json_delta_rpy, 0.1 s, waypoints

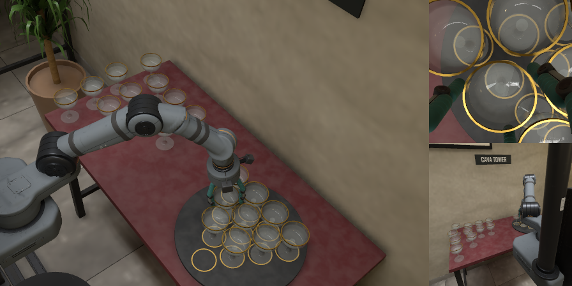R 628 -255 124, 17 0 -99, 47 -88 8, 92. Base. Camera -74 -862 1416, 48 46 -75, 76 -65 8

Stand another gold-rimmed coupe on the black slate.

{"arm": {"position": {"x": 0.1, "y": 0.1, "z": -0.5}, "rotation": {"roll": 0.0, "pitch": -0.1, "yaw": 0.0}, "grip": 0.77}, "base": {"forward": 0.2, "left": -0.1, "turn_left": 0.0}}
